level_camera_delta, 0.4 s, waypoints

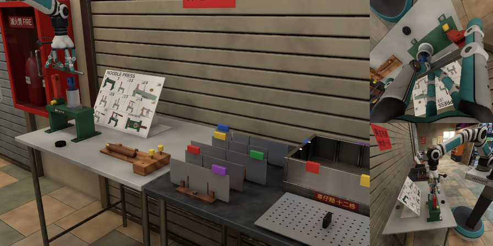R -564 289 1730, 0 100 -1, 62 1 78, 4, tips 0 -10 146, 100 -33 140, 6 8 146, -6 8 146, -100 -32 140. Base. Camera 615, -1 31 95, 100 2 0

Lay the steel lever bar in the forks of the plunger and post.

R501505499501499500504t500523484i499500501m488483486r512481485l500500500 B500501500
